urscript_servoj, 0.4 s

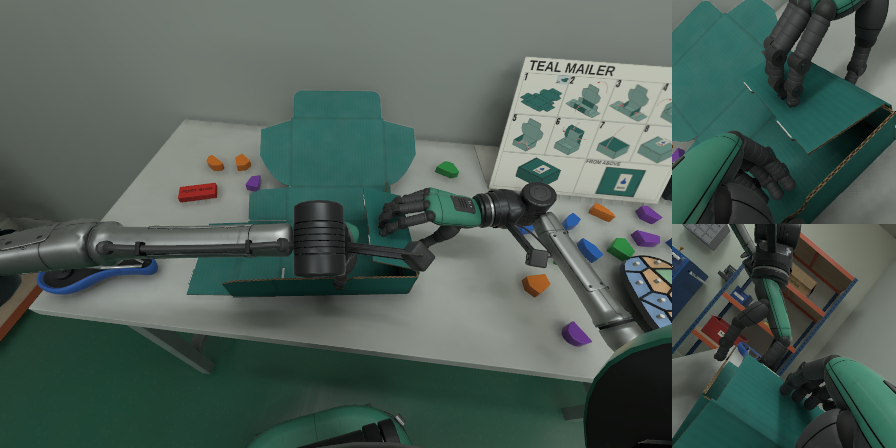R joints 0 37 9 101 115 -80 -82, 404 -216 90, 15 64 -75, 14 74 66, 75, tips 15 2 124, 21 91 126, 4 92 125, -13 91 122, -27 93 108. L joints 81 18 -94 118 42 -83 81, 360 -93 82, -11 2 -99, -92 37 11, 25, tips 15 -26 125, 21 -67 126, 4 -66 126, -12 -67 121, -27 -69 110. Torso joints 242. Base. Head -13 44. Camera 134 -19 508, 61 -16 -78, -22 -97 3
servoj([0.0016, 0.6540, 0.1564, 1.7707, 2.0082, -1.3944, -1.4240]) # right
rq_move(57) # right
set_thumb([0.015, 0.002, 0.124]) # right
set_index([0.021, 0.091, 0.126]) # right
set_middle([0.004, 0.092, 0.125]) # right
set_ring([-0.013, 0.091, 0.122]) # right
set_little([-0.027, 0.093, 0.108]) # right
servoj([1.4130, 0.3168, -1.6319, 2.0572, 0.7357, -1.4464, 1.4076]) # left
rq_move(189) # left
set_thumb([0.015, -0.026, 0.125]) # left
set_index([0.021, -0.067, 0.126]) # left
set_middle([0.004, -0.066, 0.126]) # left
set_ring([-0.012, -0.067, 0.121]) # left
set_little([-0.027, -0.069, 0.110]) # left
set_torso([0.242])
set_base([0.000, 0.000, 0.0000])
set_head([-0.2251, 0.7671])

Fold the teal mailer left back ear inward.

servoj([0.0037, 0.6549, 0.1529, 1.7673, 2.0036, -1.3935, -1.4235]) # right
rq_move(64) # right
set_thumb([0.015, 0.002, 0.125]) # right
set_index([0.021, 0.090, 0.126]) # right
set_middle([0.003, 0.087, 0.125]) # right
set_ring([-0.012, 0.092, 0.122]) # right
servoj([1.4626, 0.5327, -1.4943, 2.0624, 0.9582, -1.3730, 1.2287]) # left
rq_move(188) # left
set_thumb([0.015, -0.027, 0.125]) # left
set_index([0.021, -0.067, 0.125]) # left
set_middle([0.004, -0.067, 0.126]) # left
set_ring([-0.013, -0.068, 0.121]) # left
